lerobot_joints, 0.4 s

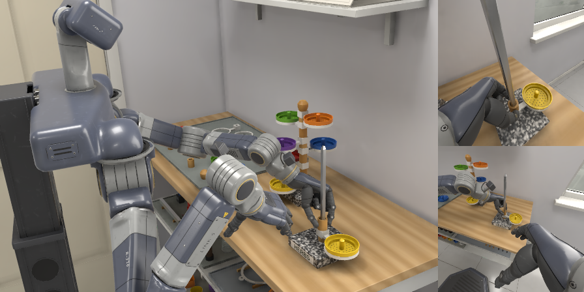R joints 94 55 -48 121 96 -104 22, 322 -292 1072, -13 48 -87, 99 12 -8, 96, tips 15 -12 123, 21 106 124, 4 106 125, -13 107 122, -28 104 102. L joints 4 64 -72 74 38 -58 73, 567 -146 944, -4 -47 -88, -100 9 0, 10, tips 16 -29 124, 15 -63 125, 6 -45 63, -10 -43 56, -22 -42 51. Torso joints 586. Base. Camera -9 -1158 1631, 27 89 -37, 94 -32 -7
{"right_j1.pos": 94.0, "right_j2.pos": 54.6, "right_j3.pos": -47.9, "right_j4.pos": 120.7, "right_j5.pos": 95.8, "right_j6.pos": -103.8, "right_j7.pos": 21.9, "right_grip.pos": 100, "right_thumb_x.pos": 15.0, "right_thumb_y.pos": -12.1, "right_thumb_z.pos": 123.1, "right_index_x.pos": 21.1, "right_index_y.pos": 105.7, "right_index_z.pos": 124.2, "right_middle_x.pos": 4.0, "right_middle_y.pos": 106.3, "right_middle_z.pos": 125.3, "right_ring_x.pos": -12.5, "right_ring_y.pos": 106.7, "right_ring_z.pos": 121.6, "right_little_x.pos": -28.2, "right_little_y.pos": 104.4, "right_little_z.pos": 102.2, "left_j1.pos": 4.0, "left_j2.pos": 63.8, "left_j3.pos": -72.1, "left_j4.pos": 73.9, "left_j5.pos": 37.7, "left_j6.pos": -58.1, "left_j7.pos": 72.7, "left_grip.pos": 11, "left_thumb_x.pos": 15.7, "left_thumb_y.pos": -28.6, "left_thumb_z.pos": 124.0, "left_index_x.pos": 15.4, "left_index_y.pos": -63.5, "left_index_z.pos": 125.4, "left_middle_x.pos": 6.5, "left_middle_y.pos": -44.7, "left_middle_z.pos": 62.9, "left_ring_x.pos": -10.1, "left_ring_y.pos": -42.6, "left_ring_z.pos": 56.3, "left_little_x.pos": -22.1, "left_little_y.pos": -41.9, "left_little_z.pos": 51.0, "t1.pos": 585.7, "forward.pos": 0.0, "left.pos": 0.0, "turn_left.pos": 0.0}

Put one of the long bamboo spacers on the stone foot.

{"right_j1.pos": 94.0, "right_j2.pos": 54.6, "right_j3.pos": -47.9, "right_j4.pos": 120.8, "right_j5.pos": 95.8, "right_j6.pos": -103.8, "right_j7.pos": 22.0, "right_grip.pos": 100, "right_thumb_x.pos": 14.9, "right_thumb_y.pos": -12.0, "right_thumb_z.pos": 123.1, "right_index_x.pos": 21.1, "right_index_y.pos": 105.6, "right_index_z.pos": 124.3, "right_middle_x.pos": 3.9, "right_middle_y.pos": 106.3, "right_middle_z.pos": 125.3, "right_ring_x.pos": -12.6, "right_ring_y.pos": 106.7, "right_ring_z.pos": 121.6, "right_little_x.pos": -28.2, "right_little_y.pos": 104.3, "right_little_z.pos": 102.2, "left_j1.pos": 7.1, "left_j2.pos": 64.3, "left_j3.pos": -71.3, "left_j4.pos": 77.2, "left_j5.pos": 39.1, "left_j6.pos": -60.4, "left_j7.pos": 71.3, "left_grip.pos": 17, "left_thumb_x.pos": 15.5, "left_thumb_y.pos": -23.9, "left_thumb_z.pos": 124.1, "left_index_x.pos": 15.2, "left_index_y.pos": -68.4, "left_index_z.pos": 125.5, "left_middle_x.pos": 6.4, "left_middle_y.pos": -44.7, "left_middle_z.pos": 62.8, "left_ring_x.pos": -10.3, "left_ring_y.pos": -42.4, "left_ring_z.pos": 56.7, "left_little_x.pos": -21.6, "left_little_y.pos": -41.7, "left_little_z.pos": 51.4, "t1.pos": 585.8, "forward.pos": 0.0, "left.pos": 0.1, "turn_left.pos": 0.0}
